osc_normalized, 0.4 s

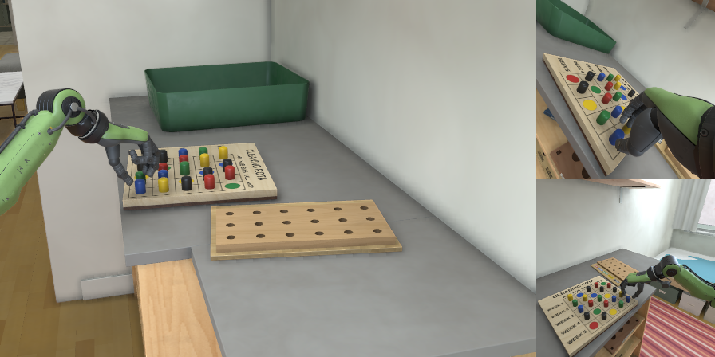R 500 -216 867, 22 -4 -97, 96 -16 23, 28, tips 15 25 124, 24 69 125, 6 69 125, -10 41 60. Base. Camera -211 -1211 1299, 70 63 -35, 66 -75 -1

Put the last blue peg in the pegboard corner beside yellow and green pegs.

[0.010, -0.232, 0.410, 0.001, -0.005, -0.235, 0.00, -0.001, -0.079, 0.000, 0.000, 0.076, 0.000, 0.000, 0.074, 0.000, -0.001, 0.000, 0.023, 0.000, 0.000, 0.000]
